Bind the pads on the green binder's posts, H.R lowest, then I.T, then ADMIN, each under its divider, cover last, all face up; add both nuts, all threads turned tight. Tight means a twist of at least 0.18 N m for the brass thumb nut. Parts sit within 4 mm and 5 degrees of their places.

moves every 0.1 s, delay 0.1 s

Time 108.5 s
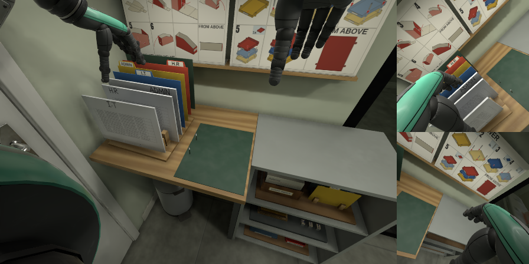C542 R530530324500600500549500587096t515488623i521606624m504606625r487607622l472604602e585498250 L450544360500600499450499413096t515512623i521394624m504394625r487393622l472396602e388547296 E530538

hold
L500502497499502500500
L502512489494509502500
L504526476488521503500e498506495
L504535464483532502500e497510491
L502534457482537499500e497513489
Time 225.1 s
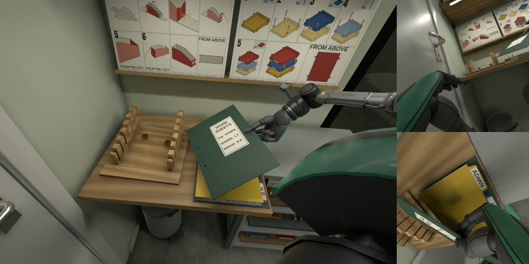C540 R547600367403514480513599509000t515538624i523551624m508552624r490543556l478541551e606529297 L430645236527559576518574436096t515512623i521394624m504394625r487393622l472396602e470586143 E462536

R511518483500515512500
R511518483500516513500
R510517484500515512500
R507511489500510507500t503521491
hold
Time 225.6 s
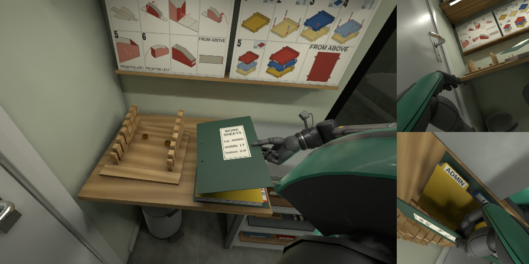C540 R552609359400494507495600508000t515538624i523551624m508552624r490543556l478541551e609529290 L430645236527559576518574436096t515512623i521394624m504394625r487393622l472396602e470586143 E462536

hold
hold
R500499500500500501500
R500500500
R499504499498500500500
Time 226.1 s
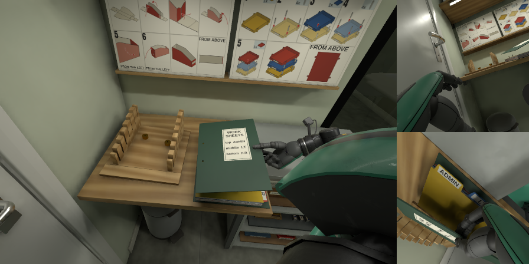C540 R553609359401494509494600508000t515538624i523551624m508552624r490543556l478541551e609530290 L431645236527559576518574436096t515512623i521394624m504394625r487393622l472396602e470586143 E462536

R498508499497501500500
R498511498496502499500
R498511498496502499500
R498507498
R499502499499500500500
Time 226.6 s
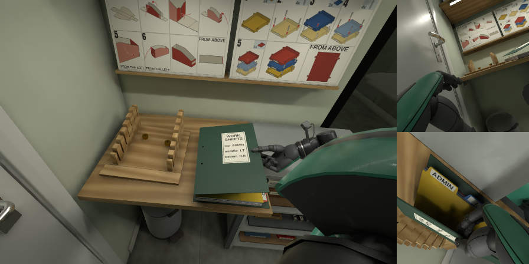C540 R552614358401496511496600502000t516538624i524551624m508552624r490543556l478541551e609530292 L431645236527559576518574436096t515512623i521394624m504394625r487393622l472396602e470586143 E462536

R500499500
hold
hold
hold
R500501499
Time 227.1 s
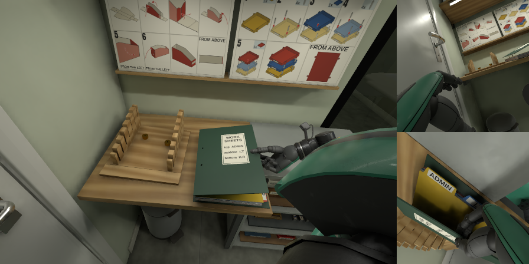C540 R552614358401496511496600502000t516538624i523551624m508552624r490543556l478541551e608530292 L430645236527559576518574436096t515512623i521394624m504394625r487393622l472396602e470586143 E462536

R500503499500501500500
R500504500
R499504500
R500505500
R500505500
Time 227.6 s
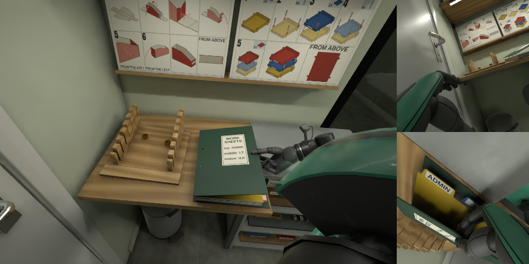C540 R552616358401496512497600502000t516538624i523551624m508552624r490543556l478541551e608531293 L430645236527559576518574436096t515512623i521394624m504394625r487393622l472396602e470586143 E462536

hold
hold
hold
hold
R500500499499500492500
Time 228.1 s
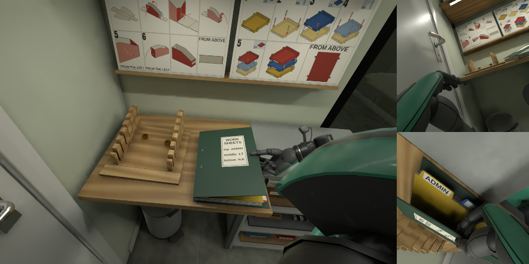C540 R552617358401497512497600502000t516538624i523551624m508552624r490543556l478541551e608532293 L430645236527559576518574436096t515512623i521394624m504394625r487393622l472396602e470586143 E462536

R500501499497500485500
R500502499497501481500
R500502500497501480500
R499502500497500480500
R499503500497500480500
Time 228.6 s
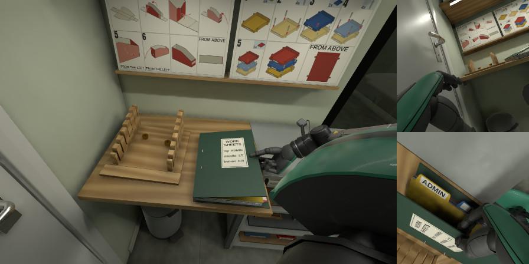C540 R552619358403521512521598498000t516539624i524552625m508552624r490543556l478541551e608525293 L431645236527559576518574436096t515512623i521394624m504394625r487393622l472396602e470586143 E462536

R499505500497500480500
R499505500497500480500t502515494i498494497m498492496
R499504500498500482500t501505499i499498499m499497499e490488511
R499503501498500486500t500499500i500500499m500500499
R499502500499501492500t500498500i500500499m500500499
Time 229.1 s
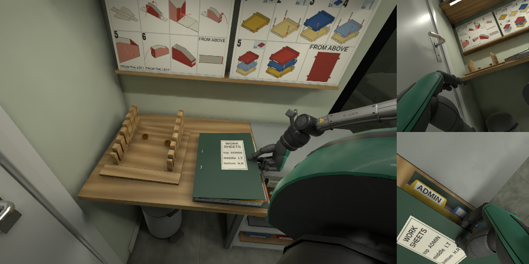C540 R552623358417555510554584494000t516539624i524554625m507554626r490543556l478541551e602515298 L431645236527559576518574436096t515512623i521394624m504394625r487393622l472396602e470586143 E462536

R499501500499501496500t500498500i500500499m500501499
Rt500498500i500501500m500502500
Rt500495500i500505501m501507500r500499501l500499501
Rt500494500i500506501m500509500r500499502l501498503
Rt500495500m499511501r500498506l500498505
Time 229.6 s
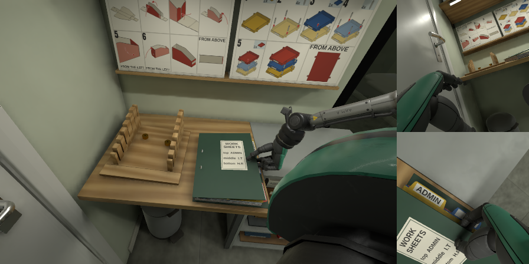C540 R552623358420559510559581493007t516534624i524558625m507554623r490542557l478541551e601514299 L431645236527559576518574436096t515512623i521394624m504394625r487393622l472396602e470586143 E462536

Rt500499501m499511503r500499504
Rt500501501m499512504l500500502
R501501498m499513504r500500502l501500502
Rm499513504
R502501498m499513504r500500502
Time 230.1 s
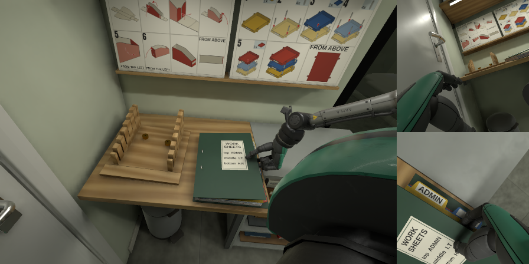C540 R552622358420559510559581493012t515532625i524561625m506557623r490541561l478539556e601514299 L431645236527559576518574436096t515512623i521394624m504394625r487393622l472396602e470586143 E462536

R504501498m500513504r500500502l500500502
R508501498m500513504r500500502
R513502498m500513504r500500502l500500502
R516502498500499501500
R514499499500497500500t500498500i500502500m501511502r500499501
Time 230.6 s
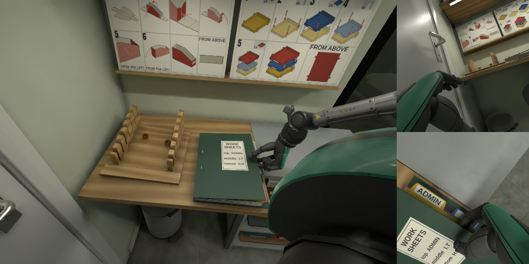C540 R555622358420559510559580493016t515532625i524562625m505564626r490541565l479539559e602513298 L431645236527559576518574436096t515512623i521394624m504394625r487393622l472396602e470586143 E462536

R508492501498489496500t500492500i500509500m501516501
R501486503497482493500i499510500m501513500
R498488503498486495500i499506500m500498499
R499495502499494498500i500501500m500491498
Ri500498500
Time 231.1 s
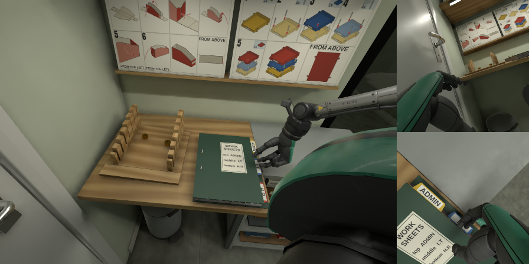C540 R558618358424564493564576502034t515524625i523571626m506577627r490540566l479539560e602513298 L431645235527559576518574436096t515512623i521394624m504394625r487393622l472396602e470586143 E462536

Rm500495499
R498498500500498499500t500497500i500502500m500501500
R488489503499486494500t500496500i500504500m500503500
R477479506498472489500
R465474509498465486500
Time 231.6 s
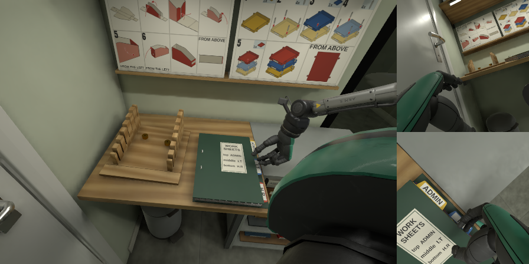C540 R556617358427567487566574507035t515522625i523572626m506572626r490540566l479539560e601514299 L430645236527559576518574436096t515512623i521394624m504394625r487393622l472396602e470586143 E462536

R457475510500464485500
R451477510502465486500
R448480510503467487500
R446483510504469487500e469588533
R443485510505470488500e453579533
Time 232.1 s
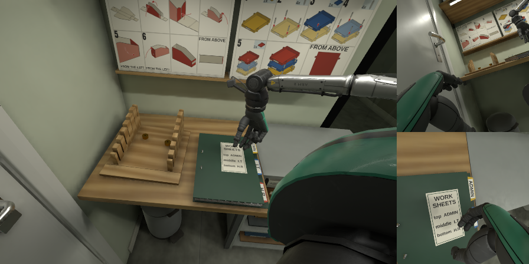C540 R536605362465581453566557549038t515520625i523574626m506574625r490540566l479539560e596534312 L431645236527559576518574436096t515512623i521394624m504394625r487393622l472396602e470586143 E462536

R438485510506469489500e442552533
R437489509507469490500e442526530
R437491509509469491500e445505527
R438495509510469492500e450493523
R440499509511468492500e454490518
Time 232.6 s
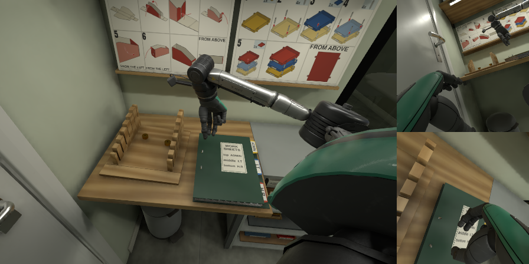C540 R508599367508589455539539583038t515520625i523574626m506574625r490540566l479539560e570557328 L431645236527559576518574436096t515512623i521394624m504394625r487393622l472396602e470586143 E462536

R442503510512467493500
R444508511513465495500
R448513511514464496500
R455521511515464498500
R462528512515465499500
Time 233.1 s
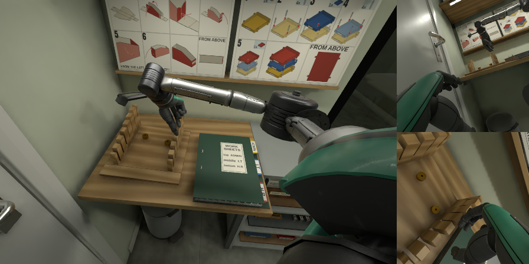C540 R478602374538592493481515597038t515520625i523574626m506574625r490540566l479539560e547556334 L431645236527559576518574436096t515512623i521394624m504394625r487393622l472396602e470586143 E462536

R474535512512471500500
R485538512509479501500
R495539512505488502500
R501537510
R503525506
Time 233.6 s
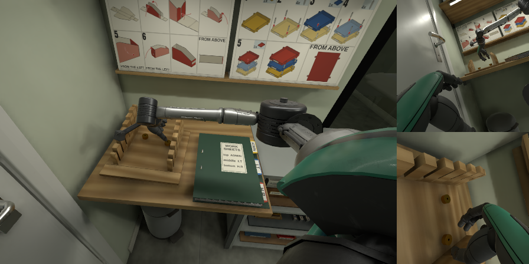C540 R468617381535591522447500585038t515520625i523574626m506574625r490540566l479539560e547560333 L431645236527559576518574436096t515512623i521394624m504394625r487393622l472396602e470586143 E462536

hold
R501502500
hold
hold
hold
